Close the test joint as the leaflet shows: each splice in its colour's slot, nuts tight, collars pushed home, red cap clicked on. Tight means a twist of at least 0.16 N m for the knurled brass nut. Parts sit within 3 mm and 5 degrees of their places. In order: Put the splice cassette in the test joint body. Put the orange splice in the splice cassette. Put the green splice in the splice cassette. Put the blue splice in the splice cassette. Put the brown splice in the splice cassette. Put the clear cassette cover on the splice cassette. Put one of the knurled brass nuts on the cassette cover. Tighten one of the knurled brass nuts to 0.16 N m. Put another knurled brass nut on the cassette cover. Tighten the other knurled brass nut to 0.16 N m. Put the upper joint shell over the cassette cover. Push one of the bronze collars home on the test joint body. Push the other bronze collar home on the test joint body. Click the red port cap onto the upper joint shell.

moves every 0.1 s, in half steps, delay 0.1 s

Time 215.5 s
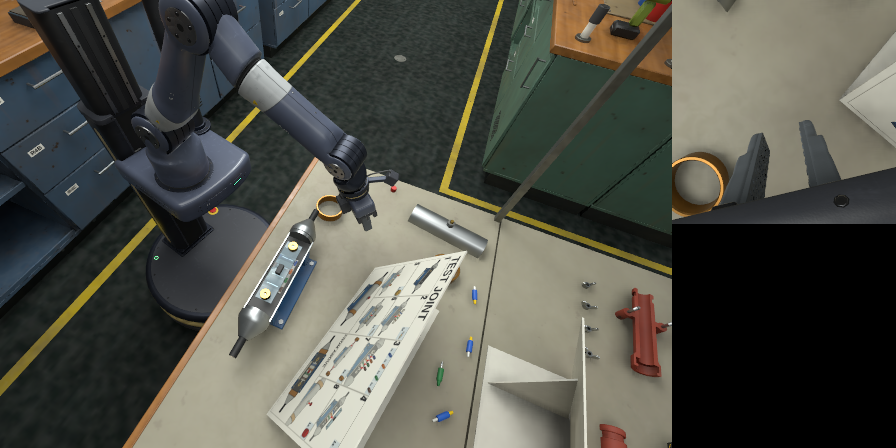C556 R526669369532595499532489406029e444566401

B492511493
hold
hold
hold
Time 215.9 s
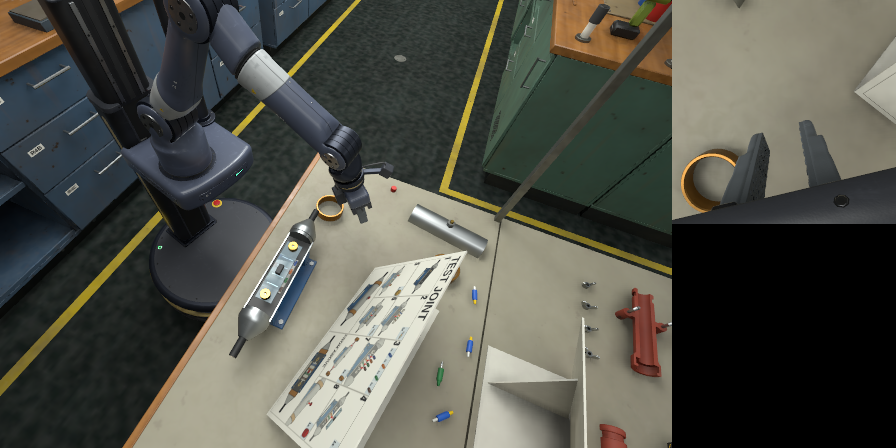C556 R525669371532595499530489405029e444566403

hold
hold
hold
R524492502500504494500
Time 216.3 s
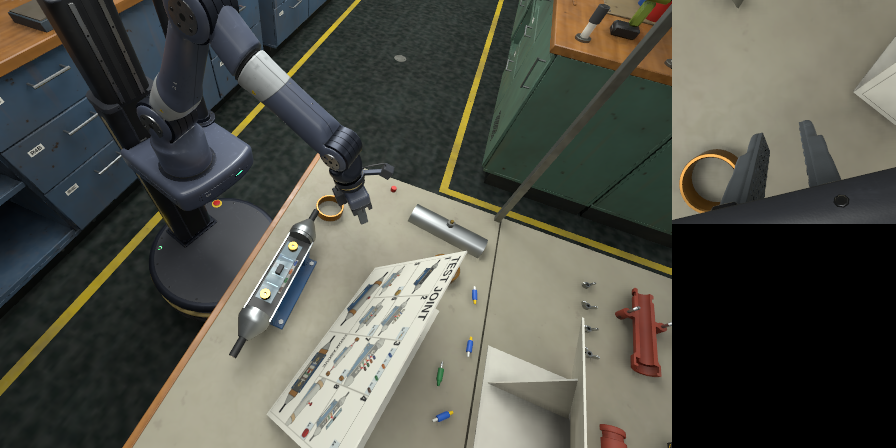C556 R525669371532595499530489405029e444566403

R555486506500506489500
R579488508503508484500
R593490510503510480511
R601496511505512479500
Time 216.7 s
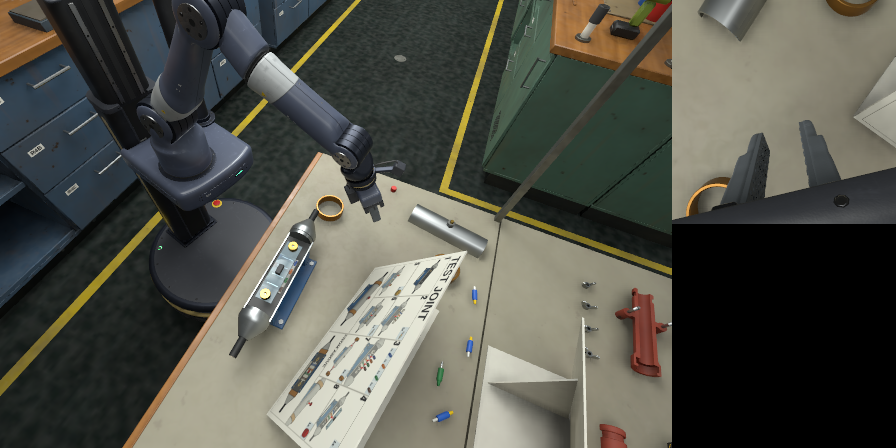C556 R539667373540592498524488404029e450570403

R601500511506514481500
R603504510508512480500
R601506511507512478500
R601510511507514478500
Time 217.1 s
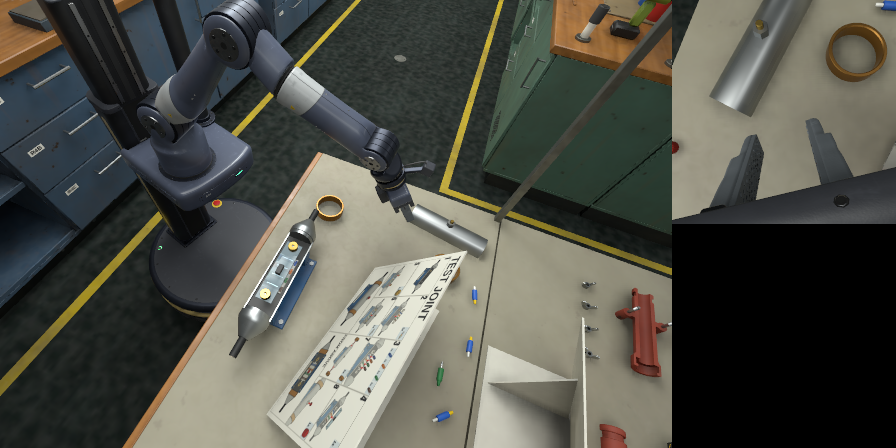C556 R561668375552585498513490401040e461580403

R599514512509514478500
R595516511510512480500
R590518509510512480500
R572516506509510482500
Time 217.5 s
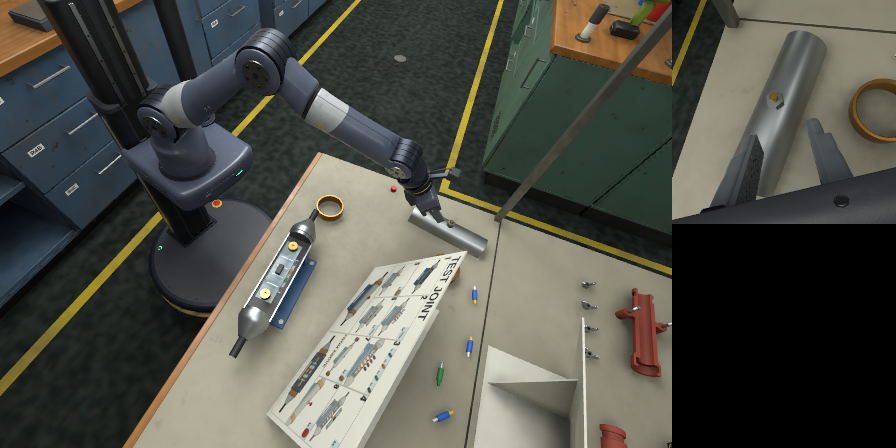C556 R583671378563577498502496400040e473594402

R553514505505506485500
R529504503503504490500
hold
R497496499
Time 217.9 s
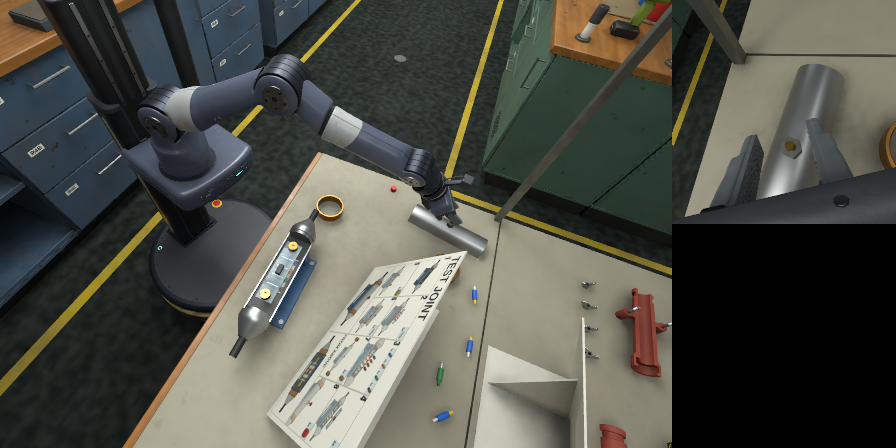C556 R593674379570572498497500400040e476601402

hold
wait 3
R497496499
hold
hold
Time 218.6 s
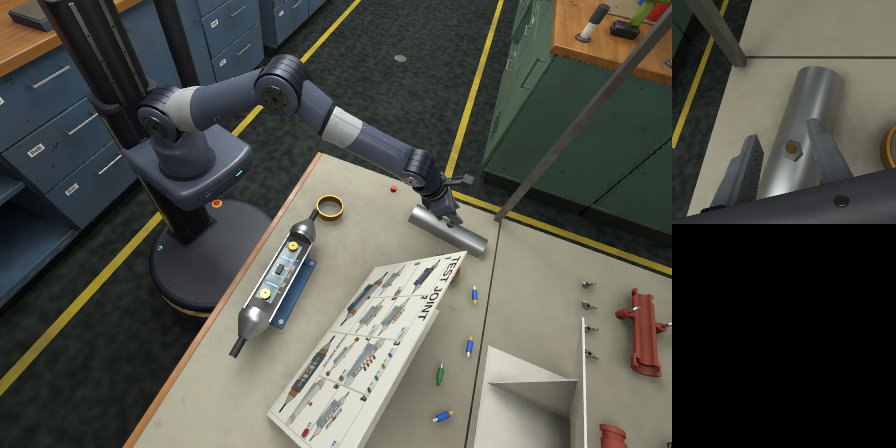C556 R593674379570572498497500400040e476600402

hold
R500524500500502500500
R504548501501504502500
R504548501
R500532500
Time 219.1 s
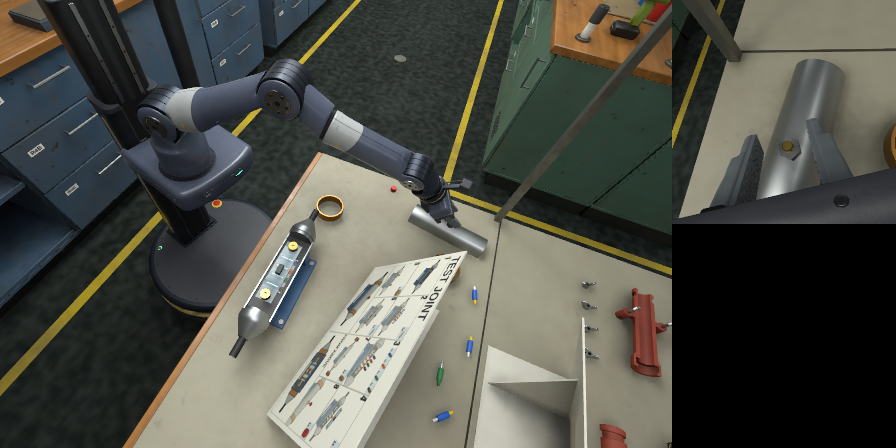C556 R594681379569573497496500400040e479605402

R496516501
R496506501
hold
R497496499499500498475
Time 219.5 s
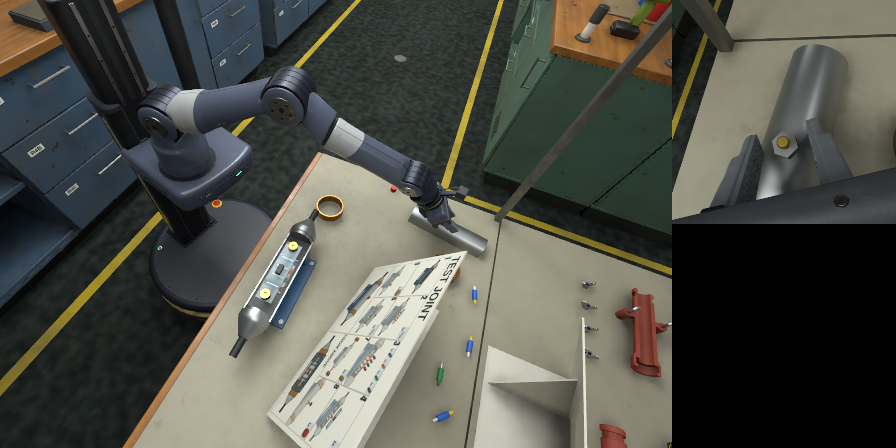C556 R594684379569572497496500400040e479606402

hold
R497496499500500500500
hold
hold
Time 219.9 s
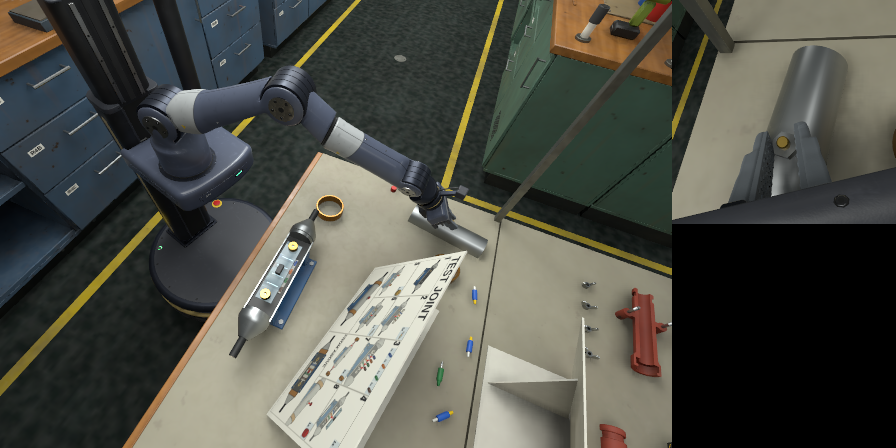C556 R594684379569572497496500400019e479606402

R498498501500500500494
hold
R498490501
R498482501
R497464499
R497450499
